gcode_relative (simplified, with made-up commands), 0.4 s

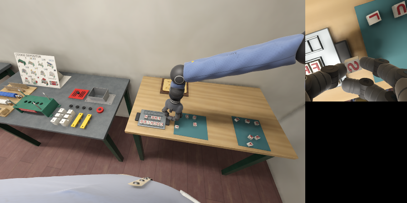R 599 59 82, 0 -1 -100, -19 -98 1, 5, tips 0 -26 177, 15 14 178, -15 -11 160. Base. Camera 130 23 799, 60 22 -77, 34 -94 0

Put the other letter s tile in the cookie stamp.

G91 G1 X-6.4 Y62.8 Z-0.1 A-0.3 B-0.3 C-34.0 S0.0
